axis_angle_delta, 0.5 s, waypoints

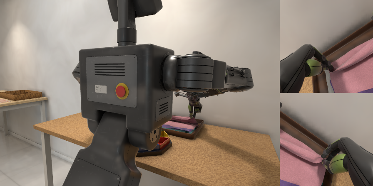R 644 -66 75, 12 8 -99, 99 7 13, 0, tips 15 44 122, 24 57 125, 3 56 124, -10 43 56, -22 42 51. L 642 120 72, 15 -8 -98, -99 1 -16, 0, tips 10 -53 122, 24 -45 124, 6 -66 123, -10 -43 56, -22 -42 51. Base. Camera -436 -342 386, 84 53 -14, 53 -85 1

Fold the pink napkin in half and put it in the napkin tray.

right position: -2.8 -0.1 -1.0; rotation: -0.03 -1.00 -0.09 1.7; thumb: 0.4 2.8 -1.5; index: -0.4 -1.6 -0.7; middle: 0.2 -1.4 -0.8; ring: 0.0 0.0 0.0; little: 0.0 0.0 0.0
left position: -2.5 0.1 -1.0; rotation: 0.08 -0.99 0.14 0.5; thumb: 1.0 -3.1 -1.8; index: -0.7 1.4 -0.8; middle: -0.1 1.2 -0.4; ring: 0.0 0.0 0.0; little: 0.1 0.1 0.0
